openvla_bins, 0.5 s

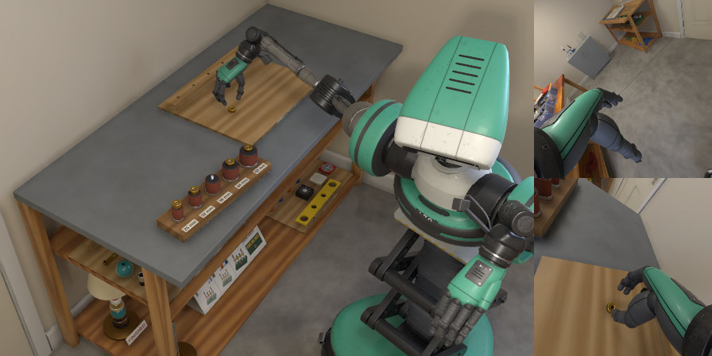R -117 -259 2185, -1 75 66, -89 30 -35, 37, tips 15 21 125, 24 73 126, 6 73 126, -10 40 66, -21 39 59. L 352 255 1257, -1 74 67, 72 -46 52, 96, tips 15 12 123, 21 -106 124, 4 -106 125, -13 -107 122, -28 -104 102. Base. Camera 1337, 1 -74 -67

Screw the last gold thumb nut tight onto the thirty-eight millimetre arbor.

129 131 136 127 127 128 99 128 128 128 128 128 128 128 128 128 128 128 128 128 128 128 128 128 128 128 128 128 255 128 128 128 128 128 128 128 128 128 128 128 128 128 128 128 128 128 128
